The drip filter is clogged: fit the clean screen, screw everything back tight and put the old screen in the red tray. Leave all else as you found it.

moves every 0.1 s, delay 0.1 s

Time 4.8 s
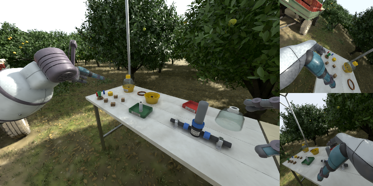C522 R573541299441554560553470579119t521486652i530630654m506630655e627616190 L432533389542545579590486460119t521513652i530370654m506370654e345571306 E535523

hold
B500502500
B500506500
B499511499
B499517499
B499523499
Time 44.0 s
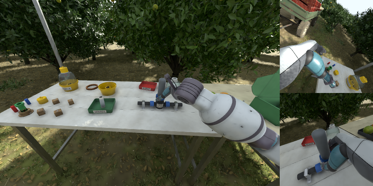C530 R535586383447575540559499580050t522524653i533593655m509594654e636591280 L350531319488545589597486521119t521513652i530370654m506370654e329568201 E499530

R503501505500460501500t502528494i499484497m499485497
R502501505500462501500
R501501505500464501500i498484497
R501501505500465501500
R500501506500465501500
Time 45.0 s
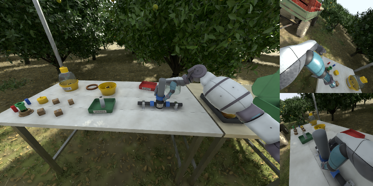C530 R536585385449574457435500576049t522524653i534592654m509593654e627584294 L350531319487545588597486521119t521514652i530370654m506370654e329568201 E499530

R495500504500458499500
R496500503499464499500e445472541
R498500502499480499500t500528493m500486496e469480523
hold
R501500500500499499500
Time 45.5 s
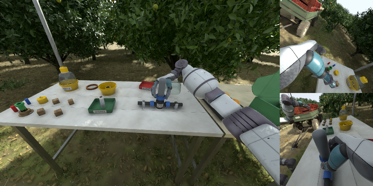C530 R535585385483574435403499524049t523523653i534592654m509593654e602574314 L350531319487545588597486521119t521513652i530370654m506370654e330568201 E499530

hold
R500500501500499499500t500517497i499491499m500491498
R500500501500498499500t500503500i500498500m500498500
R500501501500498500500t500499500i500501500m499500500
R501501500500500500500m500501500
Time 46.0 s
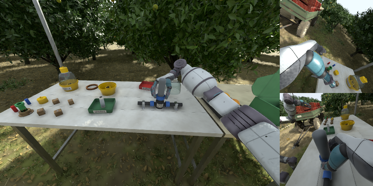C530 R535585385485574435402500522050t522523653i534593655m509594655e600573315 L350530319488545589597486521119t521514652i530370654m506370654e329568201 E499530

R502501499500509500500t500500499i500501500
R504501499500524500500t500499500m500501500
R506501498500536500500t500497500i500504500m500504500
R506499496500541501500t500492500i500507500m500507500
R505499494500542501500t500494500i500507500m500505500e560517448
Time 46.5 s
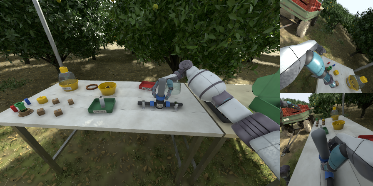C530 R535586385469575441412501548056t522520653i534596655m509596655e612578307 L350531319488545589597486521119t521513652i530370654m506370654e329568201 E499530

R503500494500542501500i500503500e557509447
R503500494501541502500e551503450
R502500494501539502500
R501499494501537501500t500501500
R499499494501536501500e518507473
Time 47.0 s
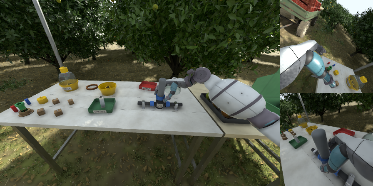C530 R536586384438575477466501594067t522514653i534601655m509601655e638582282 L350530319488545589597486520119t521514652i530370654m506370654e329568201 E499530

R498500493501536501500e507515481
R498501494500537501500
R498499495501539501500m500499500
R497499495501540501500t500504500i500496500m500496500
R496499495501541500500t500508500i500493500m500492500
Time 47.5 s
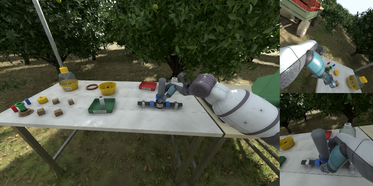C530 R536586383436575520530501595066t522515653i534601655m509601655e642587274 L350530319488545589597486521119t521514652i530370654m506370654e329568201 E499530

R496499497500533500500t500510500i500490500m500490500
R496499498500519500500t499509500i500495500m500495500e480507519
Rt500498500i500499500m500499500
R500500500500499499500t501510499i499495499m500494498
R501500502500486499500t502521496i499489498m500488496
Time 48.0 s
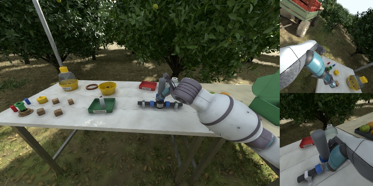C530 R535585383451574546569500572053t521521653i534594655m509595655e632593283 L350530319487545588597486521119t521513652i530370654m506370654e329568201 E499530

R502501503500472499500t503529493i498485497m499485495
R503501504500463500500
R503500504500460500500t502529493i498485497m500484496
R502500505500461501500m500484496
R501500505499462501500
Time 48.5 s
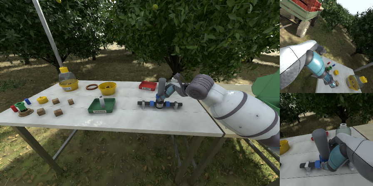C530 R535585384437575519528500596049t523524653i534592654m509593654e642587275 L350530319488545589597486521119t521514652i530370654m506370654e329568201 E499530

R501500505499463501500
R500500505500463501500
R499500505500463501500
R498500505500461500500
R497500505500459500500
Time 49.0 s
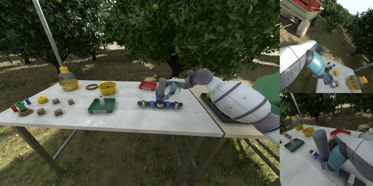C530 R536585384438575476463500593049t522524653i534592654m509593654e637584283 L350530319487545588597486521119t521514652i530370654m506370654e329568201 E499530

R496500505499458500500
R496500504499459499500
R495500503500459499500
R495499502500461499500e442470544
R497499501500475498500
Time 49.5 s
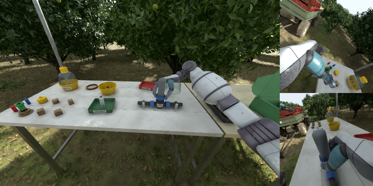C530 R535585385469574441411499545049t523524653i534592654m509593654e611579307 L350530319487545588597486521119t521514652i530370654m506370654e329568201 E499530

R499499500500490498500
Rt500529493i499486497m500485496
hold
R501500500t501522495i499489498m500488497
R501500500500498499500t500507499i499496499m500496499
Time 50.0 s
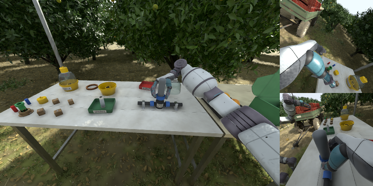C530 R535585385484574435403499523049t521523653i534592654m509593654e601573315 L350530319487545588597486521119t521514652i530370654m506370654e329568201 E499530

R501500500500497500500t501500500i499500500m499500500
R501500500499500500500t500499500i499500500m499500500
R501500500500506499500t500499500i500501500
R503501499500519499500t500499500m501500500
R506501498500533500500t501498500i500502500m501502500
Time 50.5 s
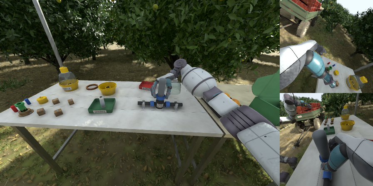C530 R535585385484574435403500523053t521521653i533594655m508595655e601573315 L350531319488545588597486521119t521514652i530370654m506370654e329568201 E499530

R507501496500541501500t501494500i500506500m501506500e562525453
R506499495500542501500t500493500i500508500m500507500e562520448
R504499494501542502500t500495500e558514447
R502500494501542502500t500499500i500502500m500501500
R502500494501541501500
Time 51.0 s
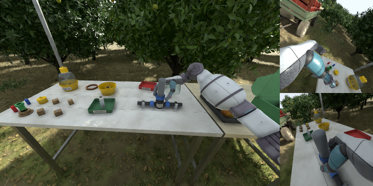C530 R536585385449575458437501578067t522514653i533602655m509602655e628583293 L350530319488545589597486520119t521514652i530370654m506370654e329568201 E499530

R501499494500538501500i500499500
R500499494501537502500e522505470
R499500494501536502500e511513478
R498500493501537501500e503514487
R497499494501538500500
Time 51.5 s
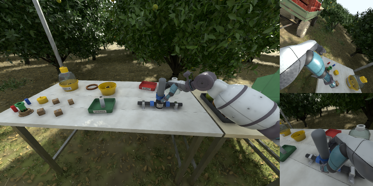C530 R536585384433575499500501600067t522515653i533602655m509601655e643585275 L350530319488545589597486521119t521514652i530370654m506370654e329568201 E499530

R496498494501539500500t500503500i500497500m500497500
R496498495501540501500t500506500i500494500m500493500
R496498496501536501500t499510500i500491500m500491500
R497499497501523500500t499510500i500490500m500495500
R498499499500510499500t500499500i500495500m500494500
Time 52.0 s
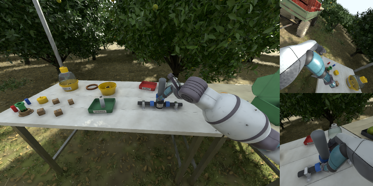C530 R536585383447574542562501578055t522520653i533596655m509595655e634594280 L350530319487545588597486521119t521514652i530370654m506370654e329568201 E499530

R499499500500501499500t501505499m500495498e499497503
R500500501500491500500t502518497i499492498m500491497e511492493
R501500502500476500500t503529494i499487498m499487496
R502500503500465499500t503529494i499487497m499487496
R502500504500460500500t502529493i498485497m500484496
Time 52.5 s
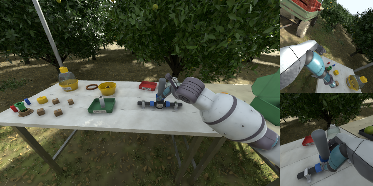C530 R535585383445575538557500582050t521523653i534593654m509593654e635592279 L350531319488545589597486521119t521514652i530370654m506370654e329568201 E499530

R502500505500460501500m500484496
R501500505500462501500
R500500505500464501500
R500500505500464501500
R499500505500463501500
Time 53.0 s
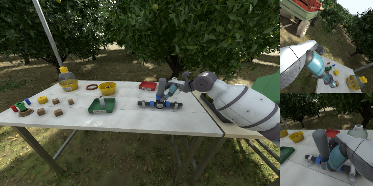C530 R536585384434575495492500600049t522523653i534593654m509593654e642584277 L350530319488545589597486521119t521514652i530370654m506370654e329568201 E499530

R498500505500461500500
R497500505500460500500
R496500505500459500500
R496500504500459499500
R495499503500459499500
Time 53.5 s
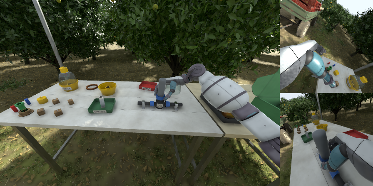C530 R536585385452574454430499572049t522523653i534593654m509593654e624584296 L350530319487545588597486521119t521514652i530370654m506370654e329568201 E499530

R495497503500459499500
R496496502500470499500
R498496500500486498500
hold
hold
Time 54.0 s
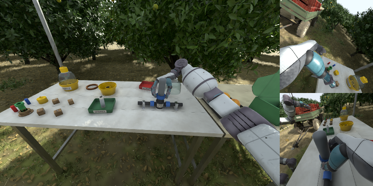C530 R535584385484574435403499523049t522523653i533592654m509592654e601574315 L350531319487545588597486521119t521514652i530370654m506370654e330568201 E499530

hold
hold
R500501500
R501502500
hold
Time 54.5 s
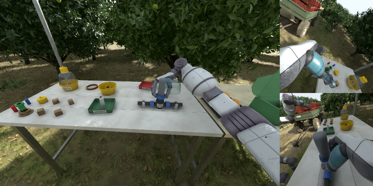C530 R535584385484575435403500523049t521523653i533592654m509592654e600574315 L350530319488545589597486521119t521514652i530370654m506370654e329568201 E499530

hold
hold
R500502500
R500504500t501521496i499489498m500489497
Rt500507499i500496499m500496499
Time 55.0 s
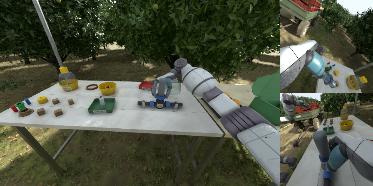C530 R535584385484575435403500523049t521523653i533592654m509592654e600574315 L350530319488545589597486521119t521514652i530370654m506370654e329568201 E499530

Rt499500500i500501500m500500501
Rt500499500m500501500
Ri499501500
Rm500500499
Rt500497500i500502500m500502500
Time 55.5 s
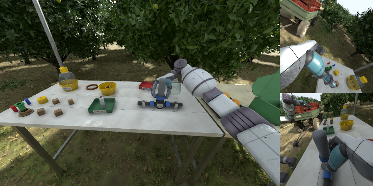C530 R535585385484575435403500523054t521521653i534595654m509595655e600574315 L350531319488545588597486521119t521514652i530370654m506370654e329568201 E499530

Rt500493500i500506500m500506500
Rt500494500i500507500m500506500
Rt500497500i500504500m500504500
R500499500500502500500i501500500m500501500
R502492500499513500500i500499500m500499500e522504488
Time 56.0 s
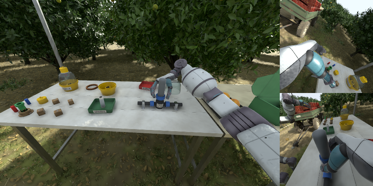C530 R535585385484575435403500523066t521515653i533602654m509601655e600574315 L350530319488545589597486521119t521514652i530370654m506370654e329568201 E499530

R504484499498526501500t500503500i500498500m500498500e541509476
R506479497499533502500t500506500i500495500m500495500
R505477496499534502500t500505500i500495500m500495500
R504477496499534502500t500504500i500495500m500495500
R503477497499535503500t500505500m500497499
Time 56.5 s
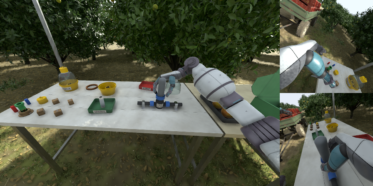C530 R536577385459573446421501561057t521520653i534597655m509597655e618578303 L350530319488545589597486520119t521514652i530370654m506370654e329568201 E499530

R504478496499534503500t500499500i500499500m500499500e543499462
R505479496499531503500t500502500i500498500m500498500e538494466
R503486497500520503500t500504500i500494500m500495500
R500495498t500509500i500491500m500491500
Rt500511500i500490500m500490500
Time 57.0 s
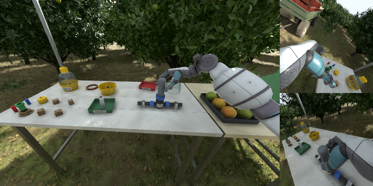C530 R537567385435571473462500593049t522523653i534592655m509592654e636578287 L350530319488545589597486521119t521514652i530370654m506370654e329568201 E499530

R499500501500500500500t500510500i500489500m500489500
Rt500502499i499498499m500499499
Rt501512497i499495498m500496498
Rt502523494i498491497m500492496
Rt502525493i499489497m499490496
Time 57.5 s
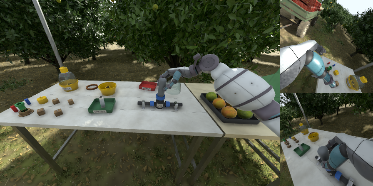C530 R537567385434571474463500593037t521529653i534586654m509585654e637578287 L350530319488545589597486521119t521514652i530370654m506370654e329568201 E499530

Rt502525493i499486497m499488496
hold
Ri498486497m500488496
hold
hold
hold
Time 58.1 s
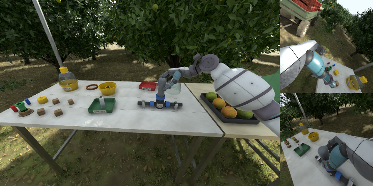C530 R537567385434571474463500593034t521530653i534585655m509585654e637578287 L350530319488545589597486521119t521514652i530370654m506370654e329568201 E499530

hold
R500499500
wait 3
R500496501500497500500
R500493501500494500500
R499491502500492500500
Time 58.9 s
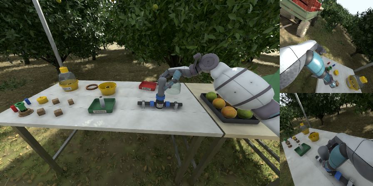C530 R537566385435571473461499592034t521530653i534585655m509585654e636577287 L350530319487545589597486521119t521514652i530370654m506370654e329568201 E499530

R499489502500492500500
R500479501500493500500
R500467499500496500500
R501454498
R500455498
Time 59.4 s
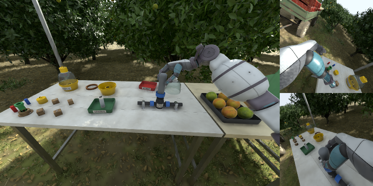C530 R536555385438570465451500587034t519530653i534585655m509584654e631574293 L350530319487545588597486521119t521514652i530370654m506370654e329568201 E499530

R500456500e496476511
R501459501e496476510
R502460498500501500500e497478508
R505463494500504500500e503482502
R516471484500512500500e523488482
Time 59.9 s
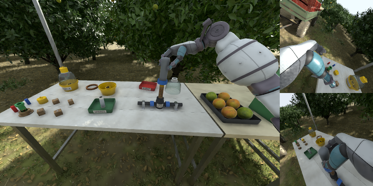C530 R537534384438571466452500588034t519530653i534585655m509584654e629562299 L350531319487545588597486521119t521514652i530370654m506370654e329568201 E499530

R528482473500522500500
R537491464501528501500
R539498460501530501500
R537507461500530501500
R533515464499528500500
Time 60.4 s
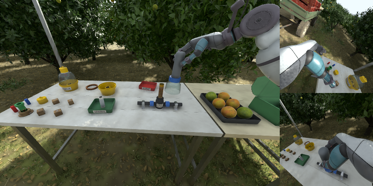C530 R552527370429571496493499600034t519530653i534585655m509584654e649558278 L350530319488545589597486520119t521514652i530370654m506370654e329568201 E499530

R527527470499523500500
R521537477499517500500e526489443
R513546487499510500500
R507550494499505500500
R502552499
